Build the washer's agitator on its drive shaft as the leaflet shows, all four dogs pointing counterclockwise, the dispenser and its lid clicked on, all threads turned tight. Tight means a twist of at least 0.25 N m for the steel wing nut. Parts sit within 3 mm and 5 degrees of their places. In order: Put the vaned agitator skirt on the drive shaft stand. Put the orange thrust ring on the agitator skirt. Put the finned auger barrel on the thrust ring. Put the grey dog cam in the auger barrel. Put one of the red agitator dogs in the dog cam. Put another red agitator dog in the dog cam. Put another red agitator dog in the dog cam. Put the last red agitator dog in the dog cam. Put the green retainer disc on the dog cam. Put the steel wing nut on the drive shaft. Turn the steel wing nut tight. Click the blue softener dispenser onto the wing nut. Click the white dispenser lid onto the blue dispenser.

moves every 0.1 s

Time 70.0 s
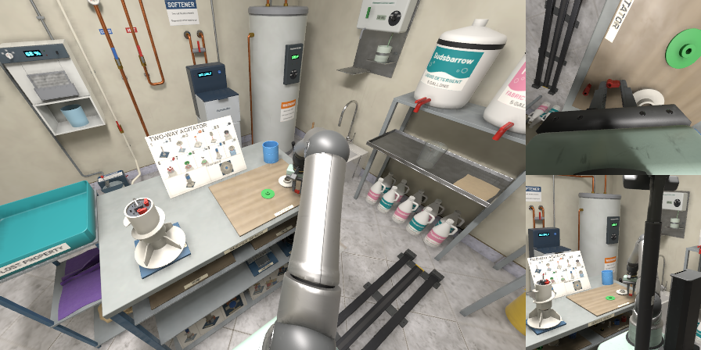C540 R540673426501600501407500536024e536566349

R471463484499481500500
R464465481499479500500
R461467480500478500500
R460470479500478500500e492476479
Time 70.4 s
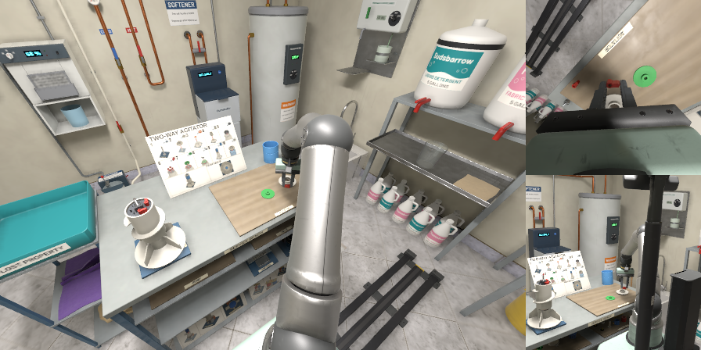C540 R525657419501600501400501505024e530553340

R459471478499479500500
R459472478499479501500
R458474478500478501500
R458475478500478500500
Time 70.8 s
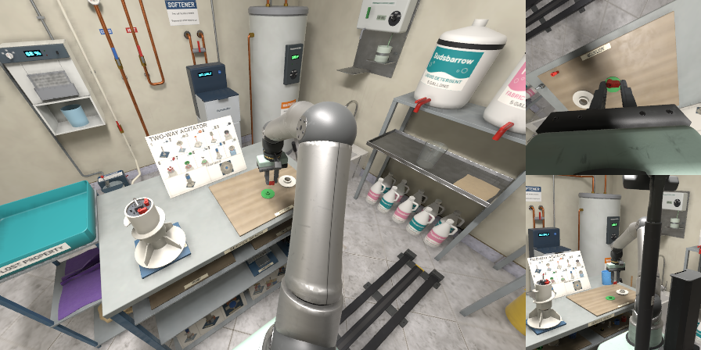C540 R506644409500600501404500471024e526543330

R456475478499479500500
R456476478499479500500
R457477477500479500500
R456478477500478500500
